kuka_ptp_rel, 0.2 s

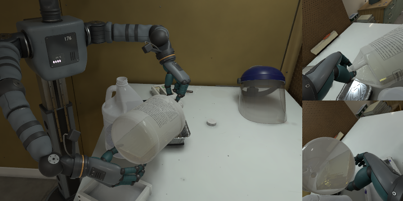R joints 81 18 -133 31 -146 -55 -19, 606 -41 134, -23 94 -23, 95 17 -26, 73, tips 15 3 125, 21 91 126, 4 90 125, -12 91 122, -27 92 108. L joints 88 51 -78 97 64 -75 69, 551 186 220, 2 -23 -97, -96 -29 5, 0, tips 15 -41 123, 17 -49 122, 6 -45 63, -10 -43 55, -22 -42 51. Torso joints 789. Camera 1076 -379 643, -66 58 -48, 66 75 1

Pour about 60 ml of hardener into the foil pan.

R: GRIP(73.3)
L: PTP_REL {A1 -0.53, A2 0.56, A3 0.21, A4 0.25, A5 -0.03, A6 0.86, A7 0.10}
L: SET_thumb({thumb_x -1.2, thumb_y -0.5, thumb_z -0.4})
